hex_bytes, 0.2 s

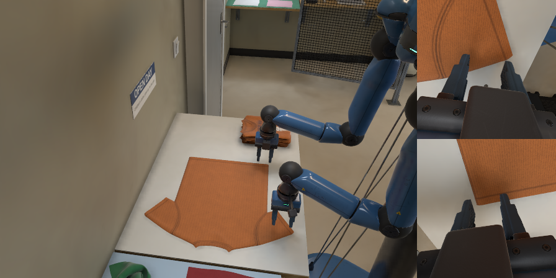R 247 967 1244, -1 100 0, -98 -1 18, 40. L 265 967 879, 0 100 -1, 99 0 -17, 49. Base. Camera 1023, 0 57 82, 100 0 0

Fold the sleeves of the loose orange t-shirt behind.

7FF80284B8008008009328017FE84C8008008007A8800800800
